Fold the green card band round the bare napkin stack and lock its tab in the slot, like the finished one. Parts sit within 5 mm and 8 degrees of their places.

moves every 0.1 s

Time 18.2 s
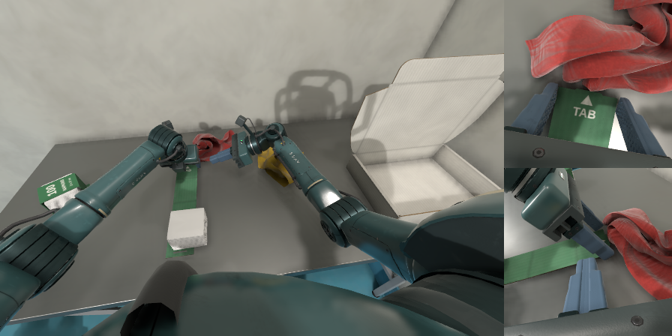C546 R467614370408538492492500600000e548598306 L443626374493588547599500515067e418579278

L501489499507500501500
L500489499507500501500
L501488499507500501500e488500494
L500488498507500501500e486497495
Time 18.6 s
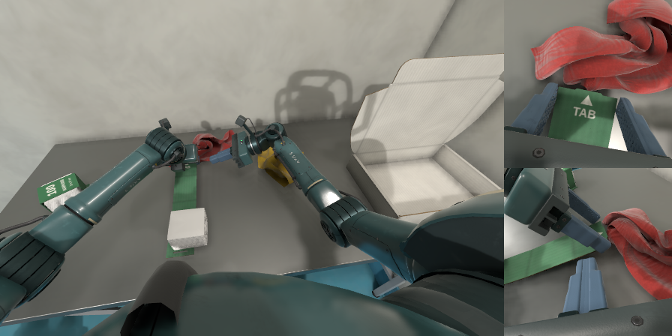C546 R467614370408537492492500600000e548598306 L444622373492582556599500515067e414580276

L500488498507500501500e486497495
L500488498507500501500
R498501500 L500488498507501501500
R488505498 L501488498508501501500
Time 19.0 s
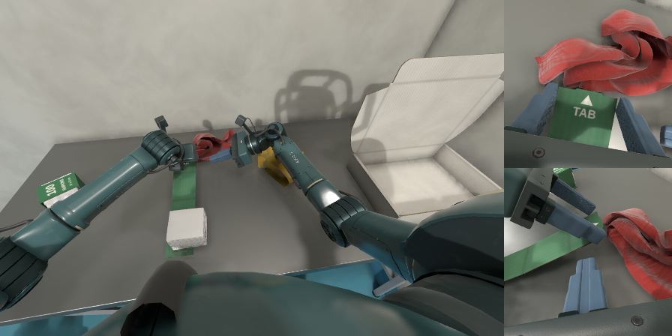C546 R467614370408538492492500600000e548598306 L444616372491576565599500514067e409579273

R477510495 L500488498508500501500
R470513493 L500489497507500501500
R468514493 L500490497506500501500
R471513494501500500500 L500496499502500500500
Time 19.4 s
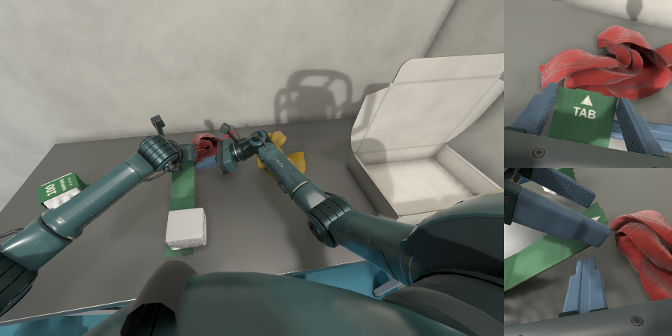C546 R454620367408537492491500600000e541597306 L444611371490568573599500514067e406581270

R476511495 L500502501
R486506497 L500506502497500499500
L500507501496500499500
L500504501497500500500
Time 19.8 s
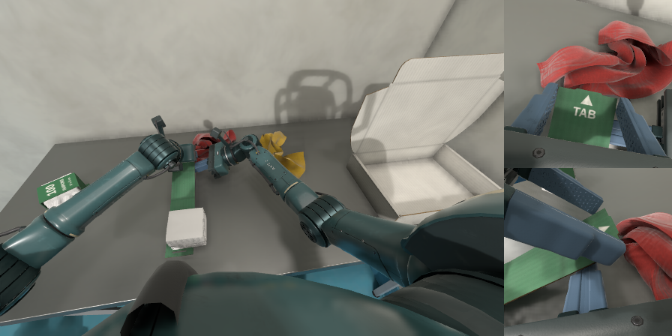C546 R449622366408537492491500600000e537597305 L444613372490571570599499514067e407581271

hold
R500500500
L500500500
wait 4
R500499500
hold
